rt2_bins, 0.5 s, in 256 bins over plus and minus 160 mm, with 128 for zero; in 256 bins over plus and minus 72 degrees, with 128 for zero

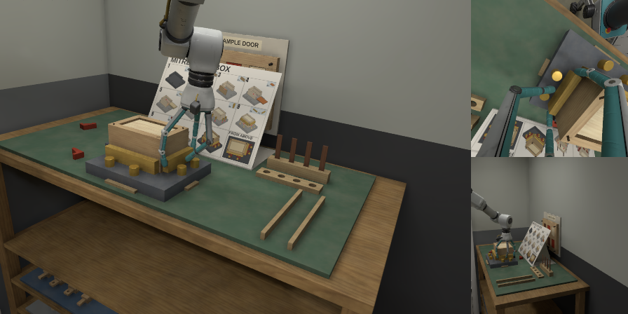R 209 -612 74, 6 9 -99, 64 76 11, 84, tips 0 8 193, 58 33 200, -60 35 200. Base. Camera -662 -537 456, 90 -20 -39, -19 -98 8

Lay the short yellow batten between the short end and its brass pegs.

0 128 128 127 128 128 128 115 128 128 128 145 134 127 113 133 127 128 128 128
